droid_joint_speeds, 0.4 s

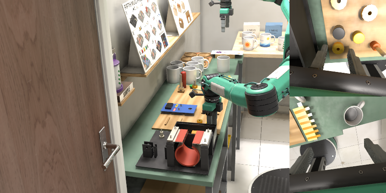R joints 138 63 -121 104 112 -98 37, 517 -397 307, 0 0 -100, 0 -100 0, 110. L joints 84 77 -97 129 81 -81 43, 420 357 40, 0 1 -100, -17 -99 0, 43. Torso joints 563. Base. Camera 69 1851 849, 38 -84 -39, -92 -38 -7

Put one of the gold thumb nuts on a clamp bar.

[0.00, 0.00, 0.00, 0.00, 0.00, 0.00, 0.00, 0.00, -0.07, -0.02, -0.03, -0.03, -0.07, 0.07, 0.01, 0.61, 0.000, 0.000, 0.000, 0.000]
